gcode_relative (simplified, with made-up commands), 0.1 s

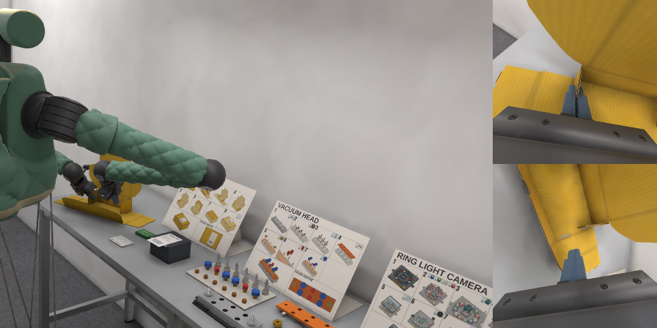R 580 -47 953, 56 14 -81, 83 -6 56, 0. L 689 188 885, 66 3 -75, 4 -100 0, 2. Base. Camera -1050 -1395 1704, 88 40 -25, 43 -89 11

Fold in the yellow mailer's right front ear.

T1 G91 G1 X-20.6 Y-8.6 Z-8.1 A-0.5 B0.5 C0.2 S0.0
T2 G91 G1 X0.2 Y-0.4 Z-0.1 A0.0 B0.0 C0.0 S0.0
